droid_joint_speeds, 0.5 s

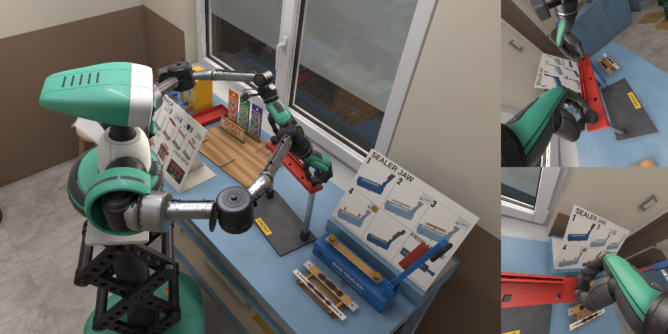R joints 99 18 -88 75 60 -78 65, 624 -21 319, 0 0 -100, 99 -10 0, 18, tips 18 28 124, 24 59 124, 4 64 124, -10 43 56, -22 41 51. L joints 88 59 -73 92 103 -67 -26, 539 211 321, 1 -1 -100, -54 84 -1, 1, tips 4 -44 118, 25 -65 125, 6 -55 123, -10 -43 56, -22 -42 51. Torso joints 295. Base. Camera 202 -1042 1317, 14 73 -66, 99 -15 4

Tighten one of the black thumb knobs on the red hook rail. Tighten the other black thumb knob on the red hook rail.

[0.00, 0.00, 0.00, 0.02, -0.01, -0.01, 0.02, 1.00, -0.017, -0.005, 0.009, -0.002, -0.009, -0.002, 0.000, 0.001, 0.008, 0.000, 0.000, 0.000, 0.000, 0.000, 0.000, -0.01, 0.02, 0.00, 0.02, 0.01, 0.01, 0.00, 1.00, 0.016, -0.004, 0.000, 0.000, 0.009, -0.001, -0.001, 0.016, -0.006, 0.000, 0.000, 0.000, 0.000, 0.000, 0.000, 0.000, 0.000, 0.000, -0.002]
